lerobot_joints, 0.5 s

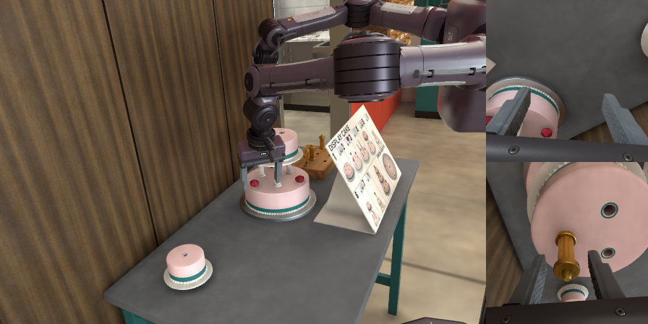R joints 105 25 -114 62 -68 29 57, 639 -155 294, 6 25 -97, -97 26 0, 44. L joints 99 39 -108 88 -63 10 81, 571 154 238, 13 -23 -97, 87 50 0, 77. Torso joints 837. Base. Camera 317 1022 696, 30 -86 -40, -95 -28 -10
{"right_j1.pos": 105.3, "right_j2.pos": 24.8, "right_j3.pos": -114.1, "right_j4.pos": 62.1, "right_j5.pos": -67.7, "right_j6.pos": 29.2, "right_j7.pos": 56.6, "right_grip.pos": 40, "left_j1.pos": 99.0, "left_j2.pos": 39.5, "left_j3.pos": -107.7, "left_j4.pos": 88.3, "left_j5.pos": -63.1, "left_j6.pos": 9.9, "left_j7.pos": 80.6, "left_grip.pos": 70, "t1.pos": 836.5, "forward.pos": 0.0, "left.pos": 0.0, "turn_left.pos": 0.0}

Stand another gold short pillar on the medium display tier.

{"right_j1.pos": 111.5, "right_j2.pos": 32.1, "right_j3.pos": -113.6, "right_j4.pos": 68.1, "right_j5.pos": -72.7, "right_j6.pos": 30.0, "right_j7.pos": 56.2, "right_grip.pos": 40, "left_j1.pos": 99.1, "left_j2.pos": 39.4, "left_j3.pos": -107.6, "left_j4.pos": 88.3, "left_j5.pos": -63.2, "left_j6.pos": 9.9, "left_j7.pos": 80.7, "left_grip.pos": 70, "t1.pos": 836.2, "forward.pos": 0.0, "left.pos": 0.1, "turn_left.pos": 0.0}
